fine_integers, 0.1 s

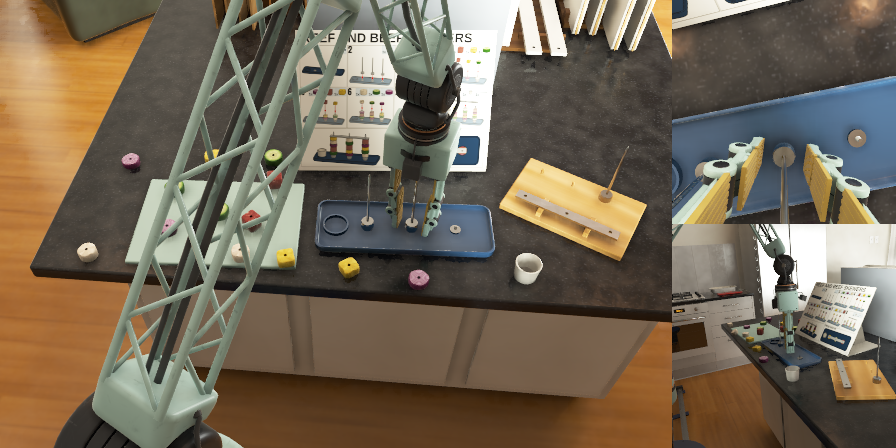R 636 -325 40, -1 0 -100, -29 -96 0, 50. Camera -220 -251 1018, 65 6 -76, 9 -100 -1
63644,-32463,3962,31028,-4675,-72,4979

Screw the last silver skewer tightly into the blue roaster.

63656,-32460,4105,31028,-4640,-34,4981
